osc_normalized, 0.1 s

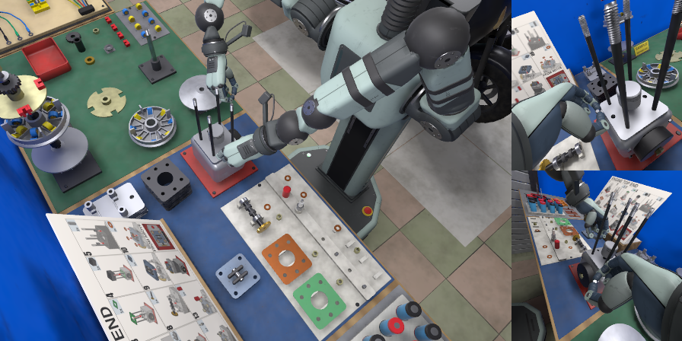R 362 -195 137, -25 44 -86, 87 50 1, 0, tips 14 29 90, 16 46 92, 5 37 56, -8 35 50. L 473 -77 130, -5 -50 -86, -99 11 -1, 0, tips 15 -29 90, 16 -46 92, 6 -37 56, -8 -35 50. Base. Camera 744 301 880, -34 -35 -88, -76 65 4

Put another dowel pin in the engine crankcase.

[0.064, -0.040, -0.003, 0.008, -0.002, -0.094, 0.99, 0.000, 0.000, 0.000, 0.000, 0.000, 0.000, 0.000, 0.000, 0.000, 0.000, 0.000, 0.000, 0.000, 0.000, 0.000, 0.000, 0.000, 0.000, 1.00, 0.000, 0.000, 0.000, 0.000, 0.000, 0.000, 0.000, 0.000, 0.000, 0.000, 0.000, 0.000, 0.000, 0.000, 0.000]
